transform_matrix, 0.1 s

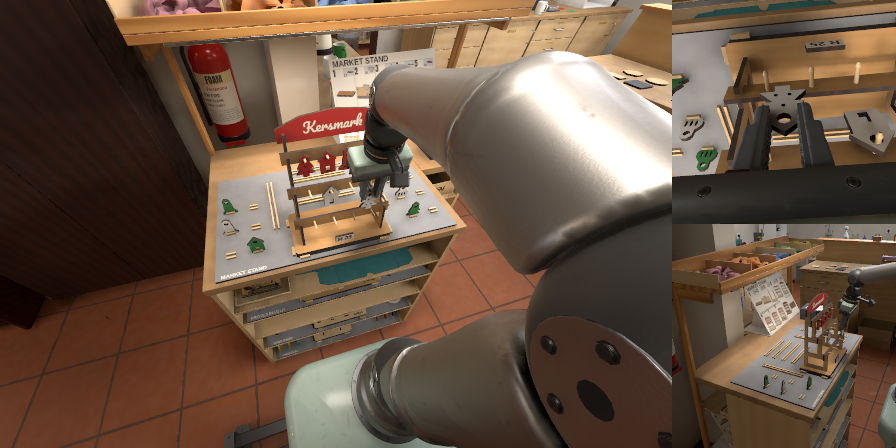R 375 -54 180, 19 0 -98, 0 100 0, 20. Base. Camera 7 129 551, 62 -18 -76, -28 -96 0
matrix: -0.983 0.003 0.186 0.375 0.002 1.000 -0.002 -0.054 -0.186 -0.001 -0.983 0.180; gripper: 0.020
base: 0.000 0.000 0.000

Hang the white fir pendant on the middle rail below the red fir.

matrix: -0.980 -0.007 0.198 0.375 -0.006 1.000 0.006 -0.003 -0.198 0.005 -0.980 0.180; gripper: 0.000
